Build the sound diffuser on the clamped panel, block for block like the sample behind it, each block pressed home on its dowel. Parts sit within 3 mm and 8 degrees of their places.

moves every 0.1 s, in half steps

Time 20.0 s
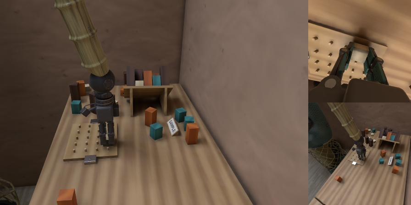C528 R459635436500600500515500401037e423465412

R499494502502500501513
hold
hold
hold
R500496500
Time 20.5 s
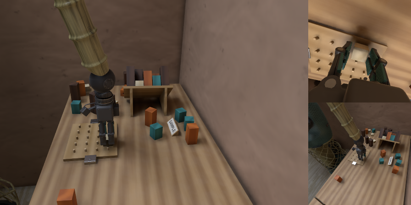C528 R459634436500600500515500401050e423465410

R500472504e487482486
R498444512e470464480
R494428538500504500497e457456499
R491428568500512500500e452458523
R491444592498518499500e458470550
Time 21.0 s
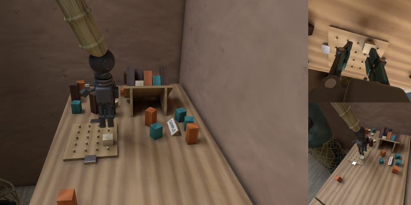C528 R458619447500600501509501400047e415456410

R490460602500522500500e462484566
R490470607500526500500e466492572
R489472609502528501500e467498573
R488472610502528501500e466500575
R488474610502528501500e465502574
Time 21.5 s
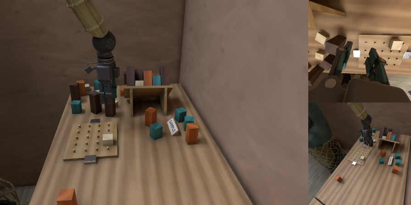C528 R455611475500600500484500401047e404453430

R489474609500530500500e463506573
R490474607500530500500e462508571
R489478609502526501500e465512570
R490488607502524501500e469520570
R490512598502520501500
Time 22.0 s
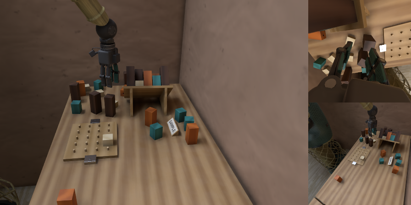C528 R452606505500600499460499408047e394457451

R491540580502514501500
R497572549503508499500
R499594522
R500586504
R501562498
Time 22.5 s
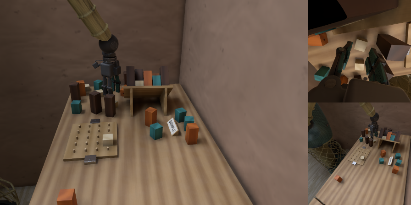C528 R452625514500600500455500411047e398471465

R499530497
R498508499
hold
hold
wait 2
R501500498
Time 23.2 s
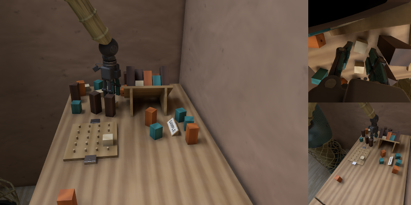C528 R451628514500600501455501410047e399473466

hold
hold
R498500499
hold
hold
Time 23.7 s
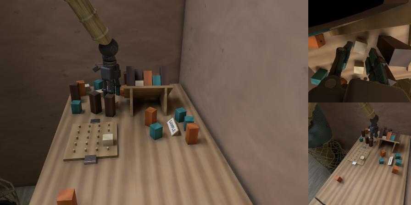C528 R452628514500600501455501410047e400473466

R500518500
R503536499
R503544499
R503538499
R498528499
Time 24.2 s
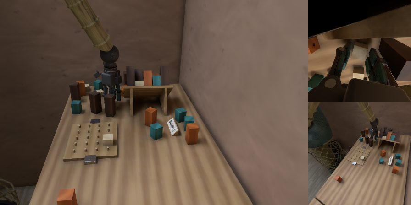C528 R452636514500600500456500410047e403479468

R498514499
R500506500
R500502500
hold
R498500499500500500460
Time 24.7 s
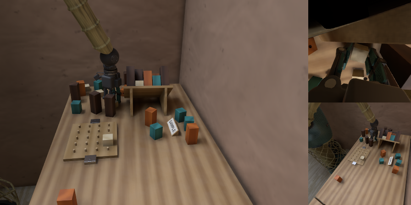C528 R452638514500600501456501410047e403480469

R500498500500500500460
R500498500500500500460
R500500500500500500490
R500496500498500499490
R500470500498500499490
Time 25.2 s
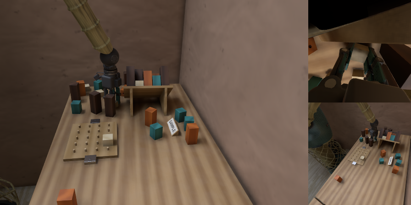C528 R452638513500600500456500410037e403480469

R499438502500500500500
R498410499e476442466
R498394496e471434458
R497396485499498502500
R495408465499492502500
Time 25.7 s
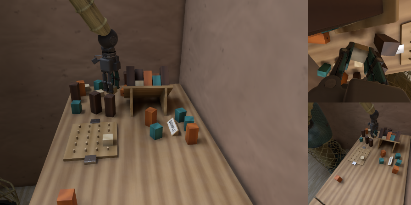C528 R452615512500600500456500410037e395465460

R492436438500480500500
R488464412500470500500
R485488404499464502500
R487502410497464501500
R487512414498462499500
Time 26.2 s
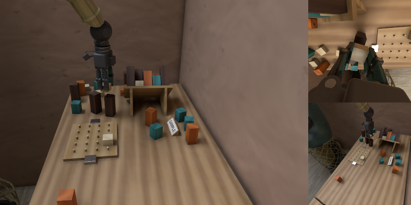C528 R449606491500600501481501402037e396452441

R485516413498462499500
R485526409498464499500
R487542410500468500500
R489566427499476502500
R492584449497486501500
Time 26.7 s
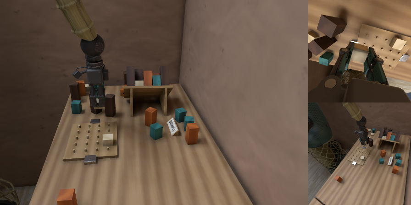C528 R445616468500600501512501401037e405453427

R496578475498494499500
R499558495
R498530499
hold
hold
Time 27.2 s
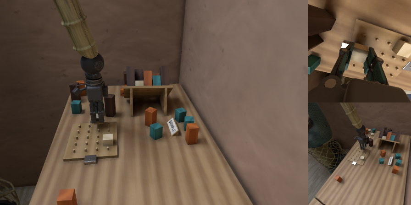C528 R444629464500600500515500401037e412461432

hold
hold
hold
R500506500
R500514500
R500520500
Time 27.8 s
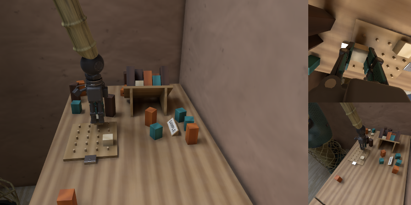C528 R444630464500600500515500401037e412462433

R500520500
R500520500
R500520500
R499518502
R499516502
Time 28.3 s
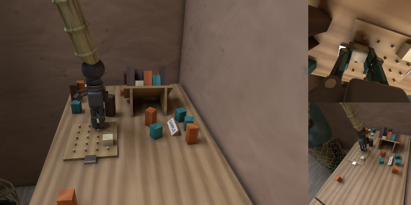C528 R445635464500600500515500401037e415465435

R499518502
hold
R500508500
R500496500e497496494
R499494502e497494494
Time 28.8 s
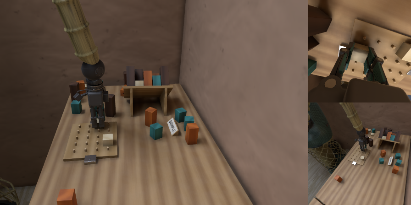C528 R445635464500600500515500401037e415465435

Re499496497
R499492502
hold
R499492502500500500513
hold
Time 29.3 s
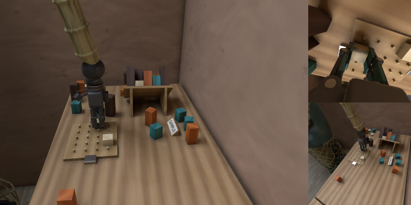C528 R445635464500600500515500401038e415465434

hold
R498500499
hold
Re506502490
Re513502477
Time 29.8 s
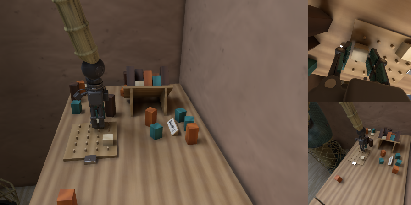C528 R445634464500600500515500401050e415465433

Re517504470
Re521504468
Re522506466
Re521508464
Re522510462
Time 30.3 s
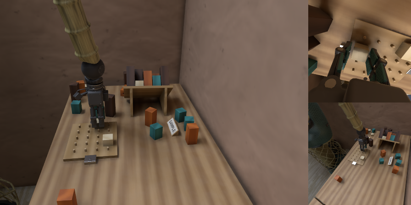C528 R445634464500600500515500401050e420466425

Re523510460
Re524512458
Re526516455
Re529518450
Re528520447
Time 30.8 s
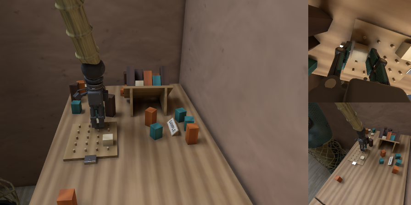C528 R445635464500600500515500401050e427470413

Re530524443
R498484499500500500512e518512444
R498456499e497488448
R497428510e482470451
R494410522500502500500e472460456
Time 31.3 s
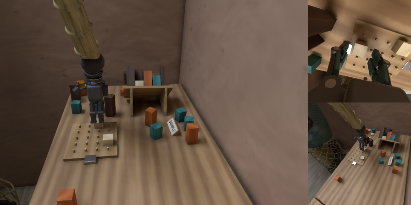C528 R445626465500600500515500401062e429469398

R489416544500510500500e468462487
R485438570500522500500e472472530
R483462587499532502500
R483480591499536502500
R481494586500536500500e480496583
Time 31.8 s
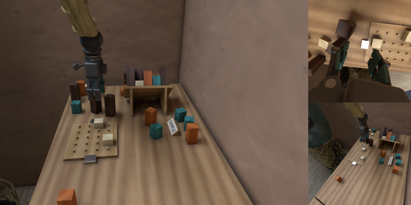C528 R441611483500600499493499400062e421462408

R482498580502536501500
R484500576502536501500
R484498576502536501500
R482498575500536500500
R483500573500536500500e476504567
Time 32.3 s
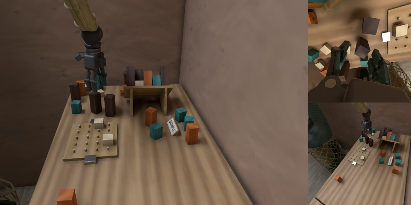C528 R436611504500600499460499408062e414462429

R485500574503536499500e478508563
R485500574503536499500
R484498576500536500500
R482498580500536500500
R482506584502536501500e471520567
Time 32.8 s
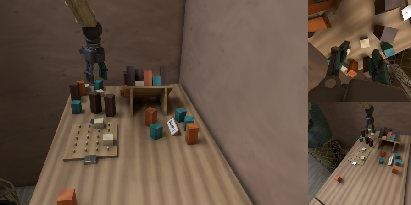C528 R432611525500600499431500427062e406465448

R483516587502536501500e473530572
R484536581500530500500e488544569
R484560572501520498500e499556566
R490570550503510499500
R497562521503504499500
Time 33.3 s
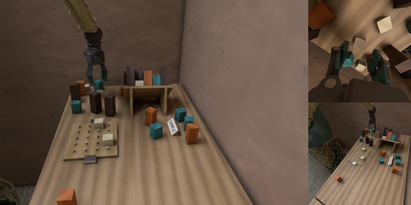C528 R428620544500600499416500445062e403477466

R498540503
R499518497
hold
hold
hold
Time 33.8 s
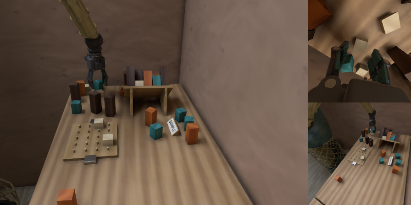C528 R428628545500600500416500446062e404480469

R501516498
R503536499
R502544501
R500540500500500500486e512528511
R498528499e510520506
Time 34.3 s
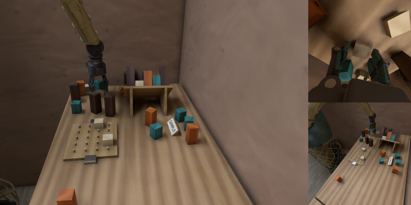C528 R429637545500600500416500446052e405486472

R498516499e506512506
R500506500e500506504
Re499502502
R500500500
R500498500500500500460
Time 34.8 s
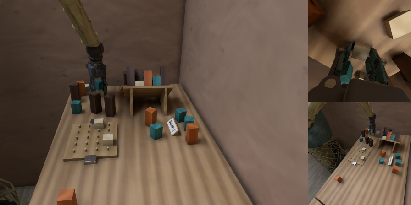C528 R429638545500600500416500446048e406487472

R500500500500500500460
R500500500500500500460
R500500500500500500463
R500494500
R500470500
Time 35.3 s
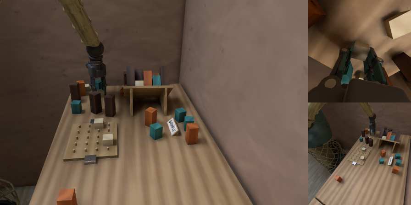C528 R429637545500600500416500446037e406487472

R500442500
R499412497
R499398490e489438455
R503400470499496502500
R509418443499490502500
